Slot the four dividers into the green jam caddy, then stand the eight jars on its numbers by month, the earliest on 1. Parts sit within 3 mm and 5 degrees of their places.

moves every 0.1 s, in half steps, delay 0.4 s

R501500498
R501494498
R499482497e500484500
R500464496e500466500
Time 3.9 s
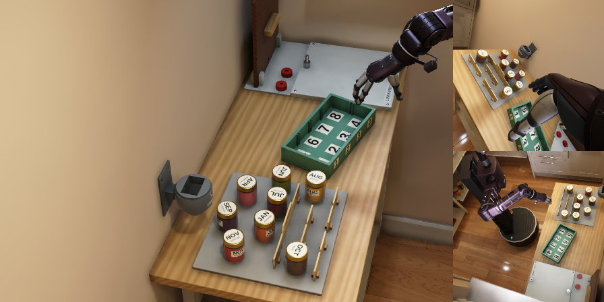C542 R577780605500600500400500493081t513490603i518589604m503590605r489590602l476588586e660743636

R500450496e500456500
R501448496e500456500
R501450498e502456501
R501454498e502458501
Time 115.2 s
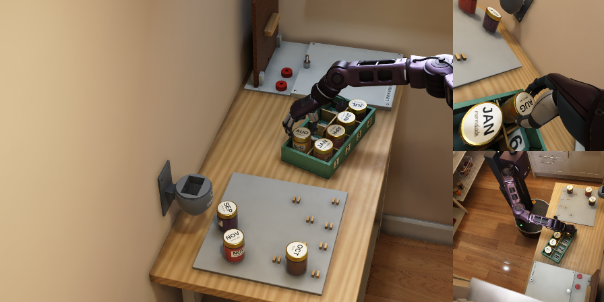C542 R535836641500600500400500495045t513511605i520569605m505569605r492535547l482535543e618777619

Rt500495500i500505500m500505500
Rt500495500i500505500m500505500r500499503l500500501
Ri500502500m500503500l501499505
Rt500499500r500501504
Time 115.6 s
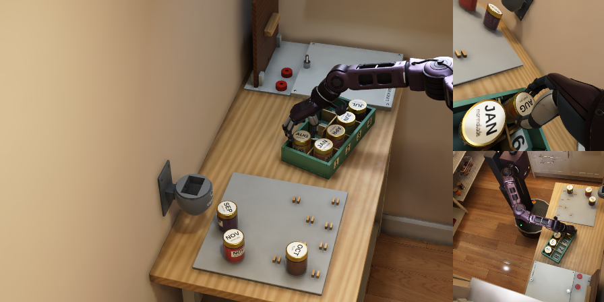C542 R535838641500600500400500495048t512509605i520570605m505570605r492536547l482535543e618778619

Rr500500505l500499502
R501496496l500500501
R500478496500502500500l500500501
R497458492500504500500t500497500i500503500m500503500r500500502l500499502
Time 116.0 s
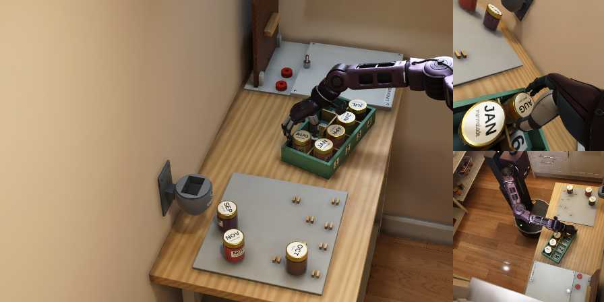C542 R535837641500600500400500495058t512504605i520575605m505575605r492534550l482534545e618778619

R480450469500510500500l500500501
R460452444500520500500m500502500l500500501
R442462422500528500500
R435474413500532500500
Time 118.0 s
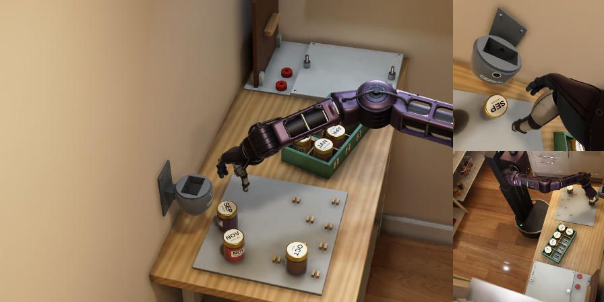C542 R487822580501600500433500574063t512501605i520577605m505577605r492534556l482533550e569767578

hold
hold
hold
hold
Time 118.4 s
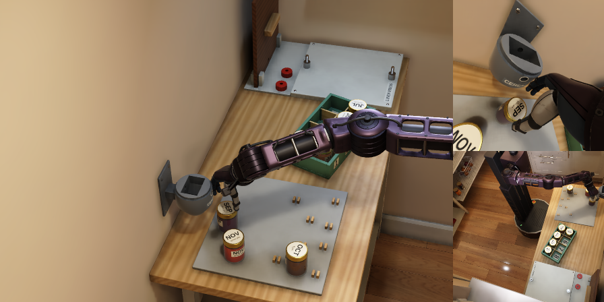C542 R483830574500600500439500579063t512501605i520577605m505577605r492534556l482533550e565776568

hold
hold
R500500500
hold
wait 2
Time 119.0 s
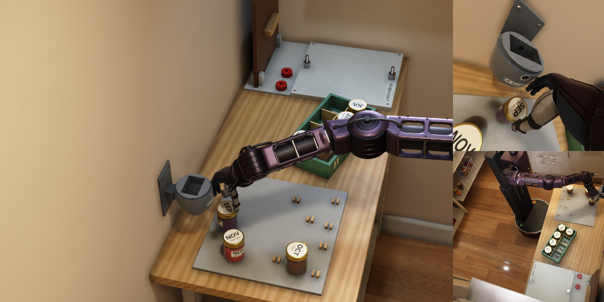C542 R483830574500600500439500579063t512501605i520577605m505577605r492534556l482533550e565777568

R503514497t500502500i499499500m500499500
R503530497t501508500i499496500m500496499r500500498l501500499
R501534498t500510500i500490500m500489500r499500500l501500500
R501528498t500503500i500498500m500498500
R501518498t500509500i500494500m500495500r500500499l500500499
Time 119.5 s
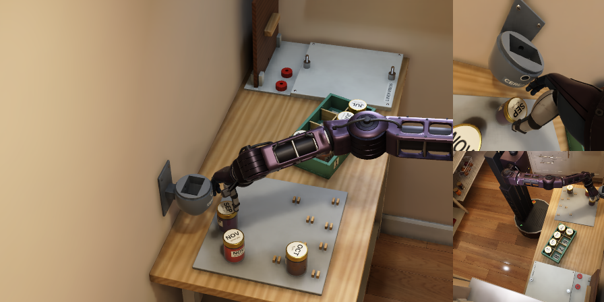C542 R483830575500600500439500579063t512501605i520577605m505577605r492534556l482533550e565777567

R503510499i500497500r500500497l500500498
R501504498t501509499i500495499m500495499
Rt501511498i500494499m500494499r500500498l500500498
Rt501512498i499493499m500493499r500500498l500500498
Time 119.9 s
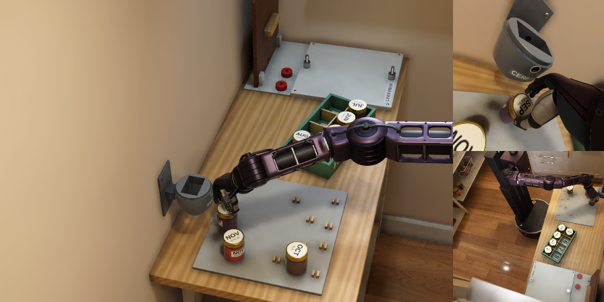C542 R483836574500600500439500579049t512509605i520570605m505570605r491534555l482533549e565781566

Rt501514498i499492500m500493499r500500498
Rt501516498i499491500m500492499r500500498l501501498
R501500498t501517498r500501498
R501494498t501518498i499490499m500491499r500501498l500501498
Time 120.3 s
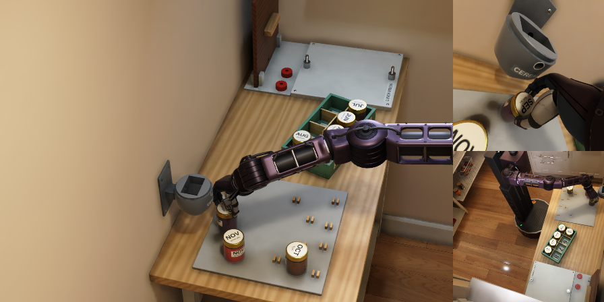C542 R483838574500600500439500579047t513510604i520570605m505570605r491534553l482533547e565781565

R503484499t502519497r500501498
R503472499
R503460499
R501460496t501519497r500501499l500501499
R501470498
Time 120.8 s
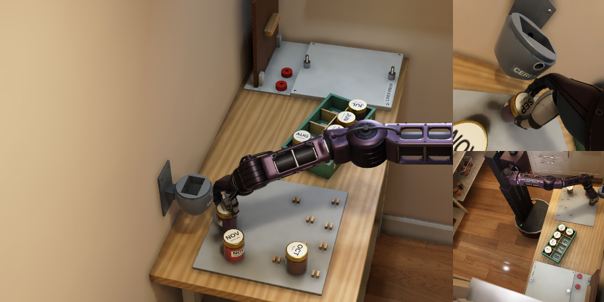C542 R483837574500600500439500579046t512510604i520569605m505569605r492535549l482534544e565781565

R501482498
R501488498
hold
hold
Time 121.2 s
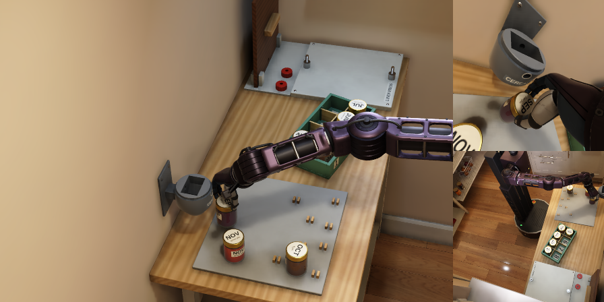C542 R483831574500600500439500579046t513510604i520569605m505569605r492535548l482535543e565778568

hold
R510480508500502500500
R520464521500504500500
R538458545500506500500
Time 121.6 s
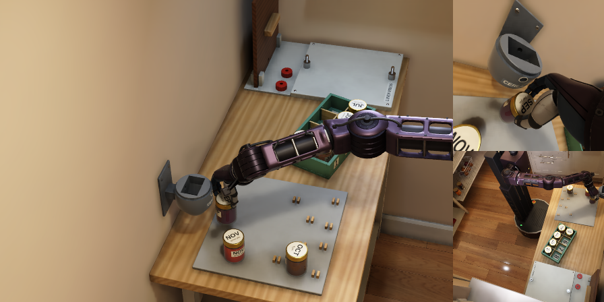C542 R483829574500600500439500579046t513510604i520569605m505569605r492536548l482535543e565777568

R552466565500508500500
R565474581500512500500
R567478586500512500500
R569482587500514500500
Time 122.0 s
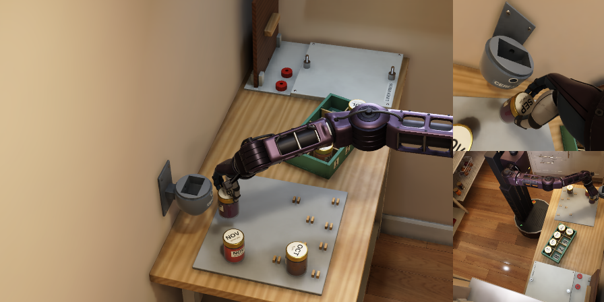C542 R486825577500600500440500580046t513510604i520569605m505569605r492536548l482535543e566775572

R570484585500514500500
R570484585500516500500
R569484587501516498500
R569484587501514498500
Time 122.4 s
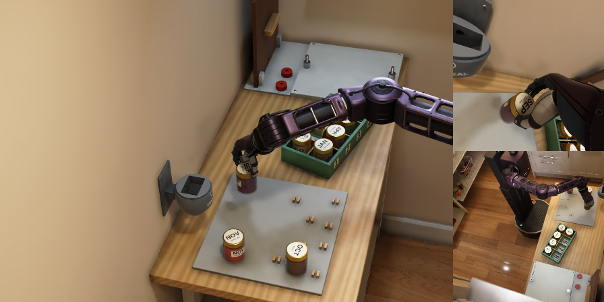C542 R498820594500600500446500584046t513510604i520569605m505569605r492536548l482535543e576771590

R569484587501514498500e557422535
R569484587500516500500e548396521
R570478590500518500500e553432523
R570482585500514500500e559482531
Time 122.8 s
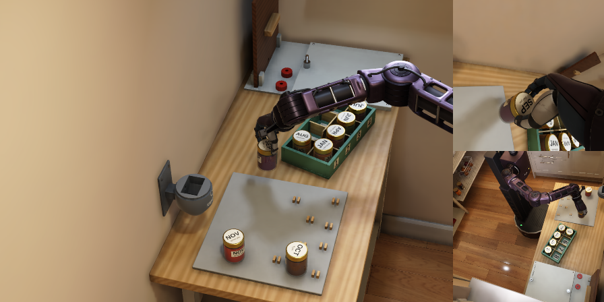C542 R512818612500600500456500590046t513510604i520569605m505569605r492536548l482535543e589769604

R569486587500514500500e559498531
R569490587501514498500e558502527
R566498584501512498500e549508523
R558518572501510498500e546522520
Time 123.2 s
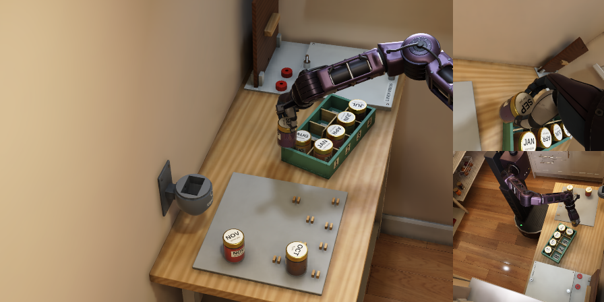C542 R526815630500600500466500594046t513510604i520569605m505569605r492536548l482535543e600755610

R548536559500510500500
R527546534
R511542511
R501526496
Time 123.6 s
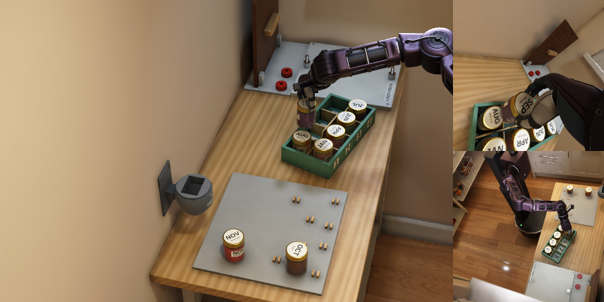C542 R540814649500600500474500597046t513510604i520569605m505569605r492536548l482535543e612756616

R501510496
R501502496
hold
hold
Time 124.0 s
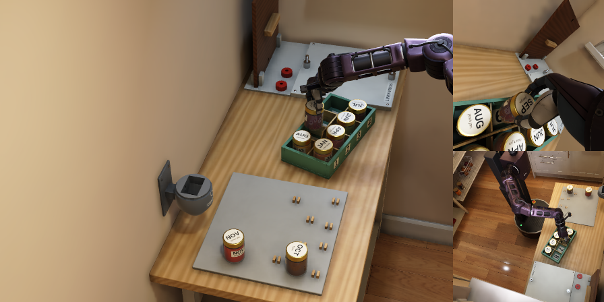C542 R545823655500600499478501597046t513510604i520569605m505569605r492536548l482535543e616761618

hold
hold
hold
R500494496
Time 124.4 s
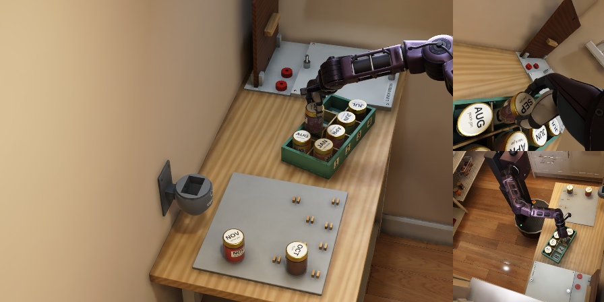C542 R545825655500600500478500597046t513510604i520569605m505569605r492536548l482535543e616762618

hold
hold
hold
R500510496
R497524497502500501500
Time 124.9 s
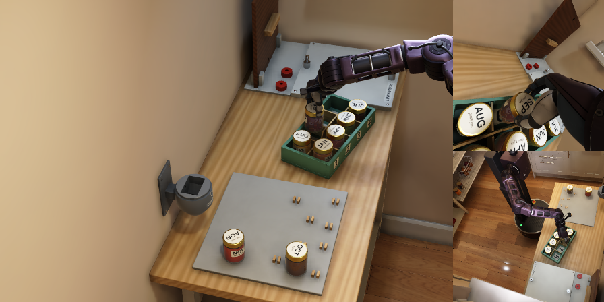C542 R545824655500600500478500597046t513510604i520569605m505569605r492536548l482535543e615762618

R497540497
R499546497
R500544496
R501534496e493512497
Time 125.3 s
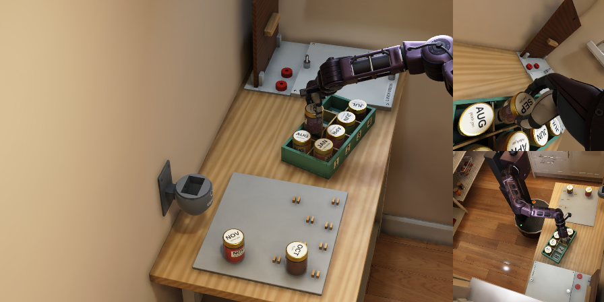C542 R545826655500600500478500598046t513510604i520569605m505569605r492536548l482535543e615763618

R501522496t500519497i500490499m500490497r500501499
R501510498t500514498i500493499m500493498
Rt500505500i500498500m500498500r499500500
R501500496t501499500i499501500m500501500r500499501
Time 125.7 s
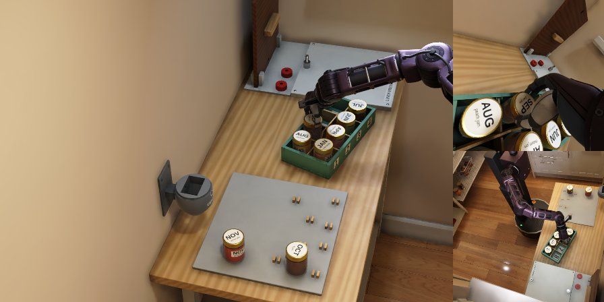C542 R544835655500600500478500597046t513510604i520569605m505569605r492536548l482535543e613767618

Rt501497500i499503500m500503500
Rt501495500i500505500m500505500
Rt500494500i500505500m500505500r500498502l501498502
Rt500496500i500502500m500502500r500497503l500499502
Rt500499500r500499505l500498505
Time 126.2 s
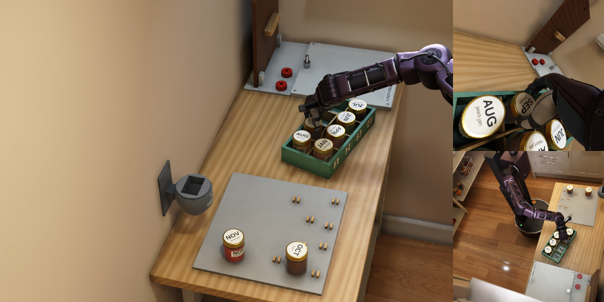C542 R544838655500600500478499597048t512510604i520570605m505570605r491536547l482535543e612768618

R501498498t500506500i500495500m500495500r500500506l500499506
R501500498t500505500
Rt500505500i500495500m500495500
Rt500504500i500495500m500495500
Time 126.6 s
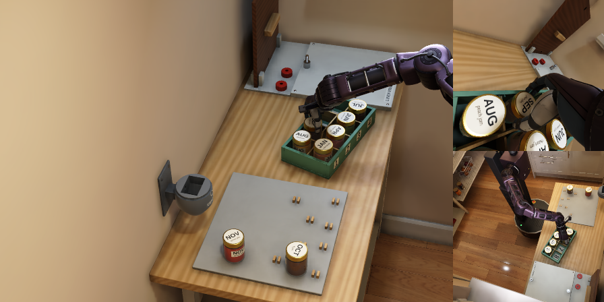C542 R544838655500600500478500597058t513504604i520575605m506575605r492534550l482534544e612768618

Rt500504500i501500500m499500500
Rt500506500i500498500m500498500
Rt501513499i499494500m500495499r500500498l501500498
Rt501519497i499491499m500491498
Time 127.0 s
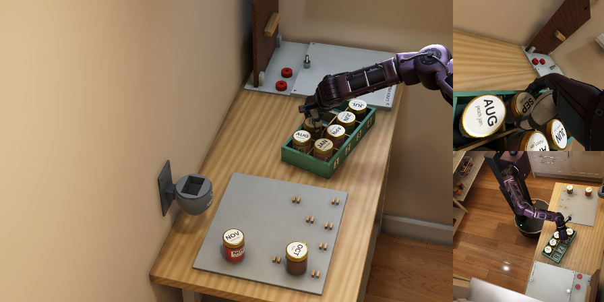C542 R544838655500600500478500597048t513509605i520570605m505569605r492534555l482533550e612768618

R501496498i499491499r500500497
R501492498t501519497i499490499m500490498l500500498
R501490498r500500498
R501490498r500500498l500500498
R501492496r500500498l501500498
hold
Rr500500498l500501498
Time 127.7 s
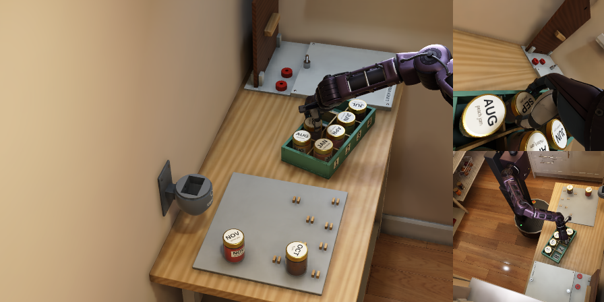C542 R544838655500600500478500597046t513511604i520569605m505569605r492533553l482533548e612768618

R501496498
hold
Rr500501499l500501499
R502496494
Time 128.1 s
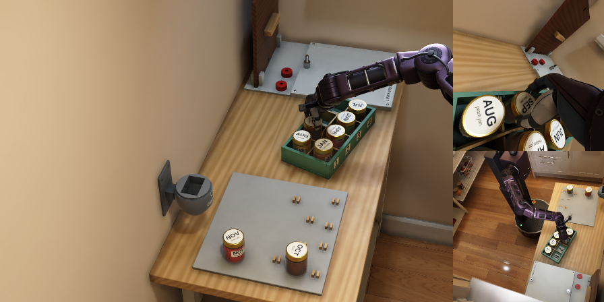C542 R544837655500600500478500597046t513511605i520569605m505569605r492533550l483533545e612768618

R504498495498500499500
R504502495r499501499l500501499
R503504497t501514498i500492499m500493499r500501499l500500499
Rt500505500i500497500m500497500r501500500l500499500
Rt500499500i500501500m500501500r500499501l500499501
Rt500497500i500504500m500503500
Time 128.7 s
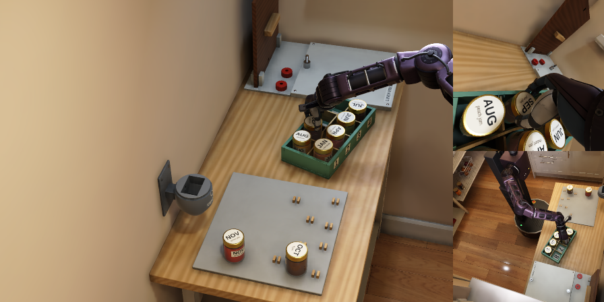C542 R545837655500600500478500597046t513511605i520569605m505569605r492534548l482535544e612768618

Rt500496500i500505500m500505500
R501496498
Rm500502500
Rt500498500r500500502l500500501
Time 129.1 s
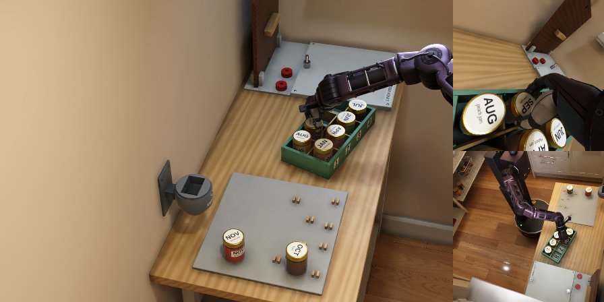C542 R545838654500600499478501597049t513509605i520570605m505570605r492534548l482534544e612768618

R500488496r500501504
R500468496l501499504
R498454478t500497500i500503500m500503500r500500503
R493452446502498501500l500500503
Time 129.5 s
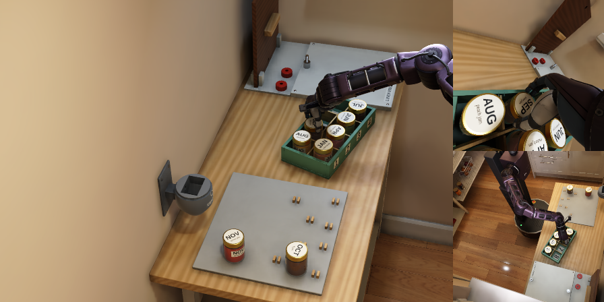C542 R545837655500600499478501597056t512505605i520574605m505574605r492534549l482534544e612768618

R488460416502496501500m500503500r500500502l500500501e501472498
R483472399500494500500r500500502l500500501e490472494
R482482392498494499500l500500501
R483488388498494499500
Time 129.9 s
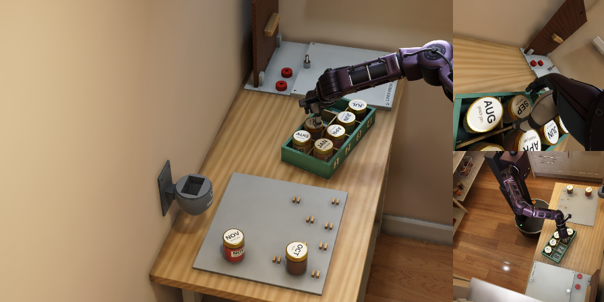C542 R544831652500600500478500597060t512503605i520576605m505575605r492534553l482533548e614766618

R483490388500492500500l500500501e465470480
R481490389500492500500e455458472
R483490390501492498500l501499501e448450463
R483490390499492497500e444454457
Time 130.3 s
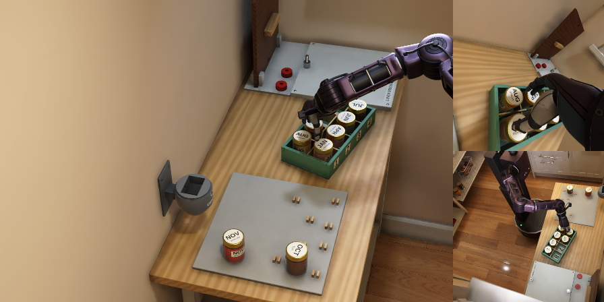C542 R541826632500600500474500597063t512502605i520577605m505577605r492534555l482533549e612761617

R483490390498492499500e444454450
R483490390500492500500e441458443
R483490390500492500500e441460436
R482490392500494500500e442460428
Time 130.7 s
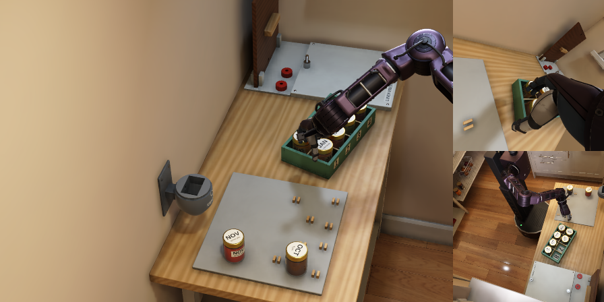C542 R537824610500600501468499595063t512502605i520577605m505577605r492534555l482533550e603753612

R483490390498494499500e446458419
R483490390498492499500e450470420
R483490390500492500500e455486429
R482490392500492500500e458496432
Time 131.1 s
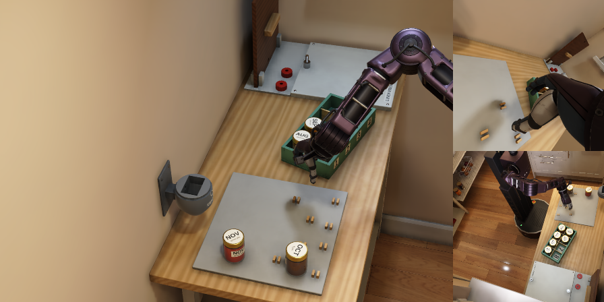C542 R533823588500600500463499593063t512502605i520577605m505577605r492534555l482533550e591744600

R482494392500492500500e459496424
R483498390500494500500e460502420
R485510395500494500500e460528437
R487528407e462552455
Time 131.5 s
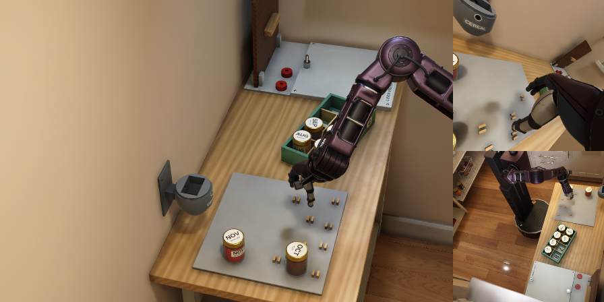C542 R529821566500600500459500591063t512502605i520577605m505577605r492534555l482533550e581738584

R489540435498496499500e468554466
R493544467e479542481
R498534489499498502500e489530496
R503520499
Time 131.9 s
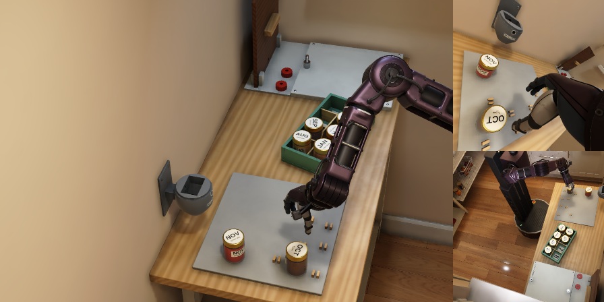C542 R525822544500600501455499589063t512502605i520577605m505577605r492534555l482533550e572740569

R502508501
R503502499
hold
R501500498
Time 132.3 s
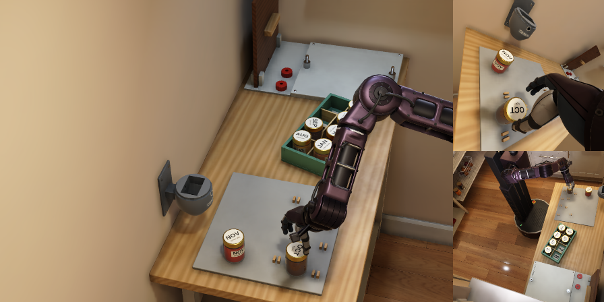C542 R524830538500600500453500589063t512502605i520577605m505577605r492534555l482533550e567749565

hold
R501502498
R503516499t500505500i500497500m500497500l500500499
R503530499t500504500i500495500m500495500l500501500
R501534498t500511500i500489500m500489500l500501500
R501528496t500504500i500497500m500497500e494528500
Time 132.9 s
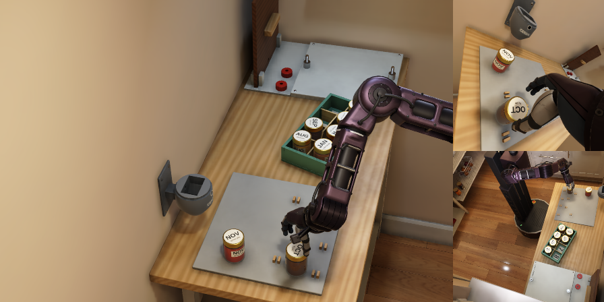C542 R524830538500600500453500588063t512502605i520577605m505577605r492534555l482533550e567750565

R501520496i500497500m500496500l500499500
R501512498t500501500i500498500
R501504498t501509499i499493500m500494499r500500499l500500499
Rt501517498i499491499m500491498r500500497l500500498
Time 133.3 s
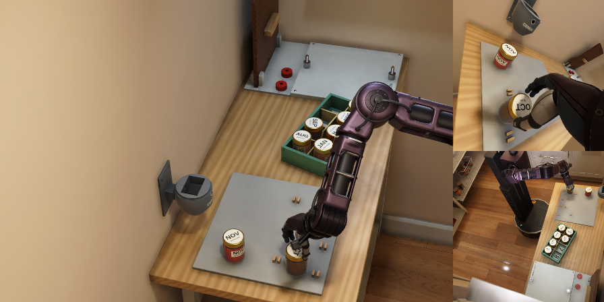C542 R524836538500600500453500588048t513509605i520570605m505570605r492534555l482533550e566754564

Rt502518497i499491499l501500498
Rt501519497i499490499m500490498l501500498
Ri499490499r500500498l501500498
Rr500500498l500500498
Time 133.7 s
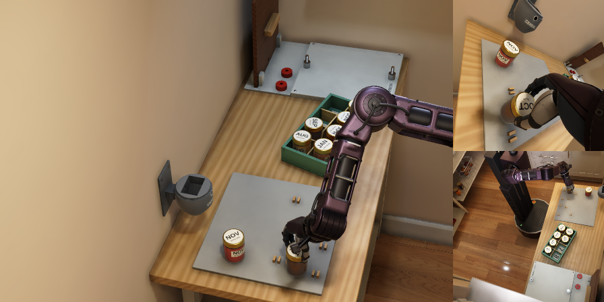C542 R524838538500600500453500588047t512509605i520569605m505569605r492534555l482533550e565757565

R501492498r500500498l500500498
R501482498
R500470500r500500498l500500498
R503464499e507468498
R503466499e506468496
R501470498r500501498l500501499e505476498
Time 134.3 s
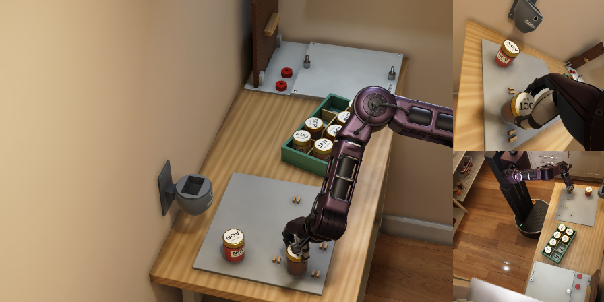C542 R524838538500600500453500588046t512510604i520568605m505568605r492534551l482533546e565756565

R501480498e504488501
R501490498e503492499
hold
Rr499501499l500501499
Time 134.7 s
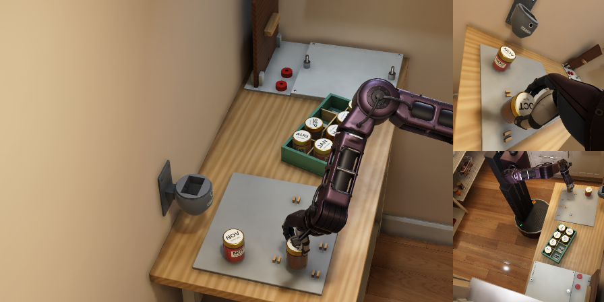C542 R524832538500600500453500588046t512510604i520568605m505568605r492534549l482533544e567751565

R503496499
hold
hold
hold
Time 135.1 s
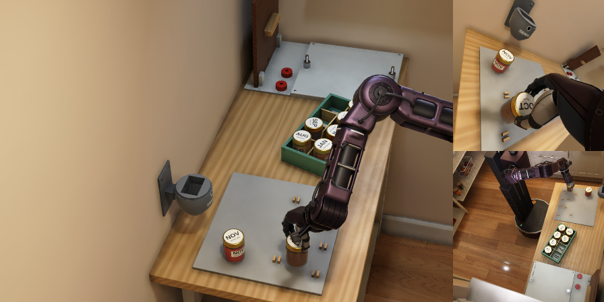C542 R524829538500600500453500588046t512510604i520568605m505568605r492535547l482534543e567749565

hold
R503500499
hold
hold
hold
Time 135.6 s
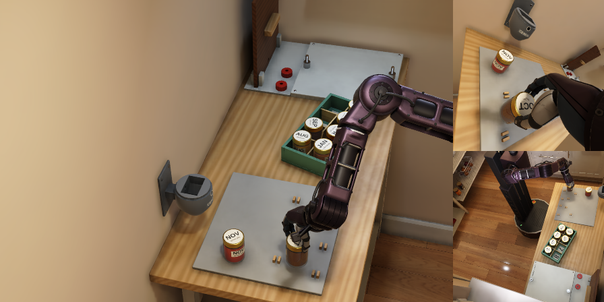C542 R524829538500600500453500588046t512510604i520568605m505568605r491536547l482535543e567749565

R505482510
R508466524500502500500
R513462554500504500500e525464540
R521470579500506500500e536450544
